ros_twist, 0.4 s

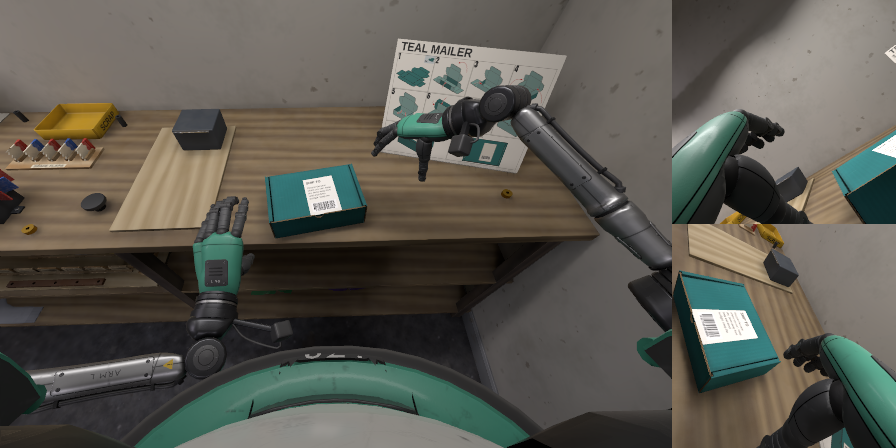R 516 -147 1031, 8 12 -99, 59 80 14, 96, tips 14 -12 123, 22 105 124, 4 105 125, -13 104 122, -27 101 104. L 358 166 1010, 84 2 -54, -54 -1 -84, 96, tips 15 12 123, 21 -104 125, 4 -106 125, -13 -104 122, -27 -101 104. Base. Head -1 55. Camera 79 0 1437, 57 -1 -82, -2 -100 0

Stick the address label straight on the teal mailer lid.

right_twist: {linear: {x: 0.000, y: 0.000, z: 0.000}, angular: {x: 0.00, y: 0.00, z: 0.00}}
right_gripper: {position: 0.096}
right_thumb: {thumb_x: 0.003, thumb_y: 0.002, thumb_z: 0.001}
right_index: {index_x: -0.003, index_y: 0.001, index_z: 0.001}
right_middle: {middle_x: 0.000, middle_y: 0.000, middle_z: 0.000}
right_ring: {ring_x: 0.000, ring_y: 0.005, ring_z: 0.000}
right_little: {little_x: -0.001, little_y: 0.003, little_z: -0.001}
left_twist: {linear: {x: 0.000, y: -0.001, z: -0.001}, angular: {x: -0.01, y: 0.01, z: -0.01}}
left_gripper: {position: 0.096}
left_thumb: {thumb_x: 0.000, thumb_y: 0.000, thumb_z: 0.000}
left_index: {index_x: 0.000, index_y: 0.000, index_z: 0.000}
left_middle: {middle_x: 0.000, middle_y: 0.000, middle_z: 0.000}
left_ring: {ring_x: 0.000, ring_y: -0.003, ring_z: 0.000}
left_little: {little_x: 0.000, little_y: 0.000, little_z: 0.000}
cmd_vel: {linear: {x: 0.000, y: 0.000}, angular: {z: 0.000}}
head: {pan: 0.00, tilt: 0.00}
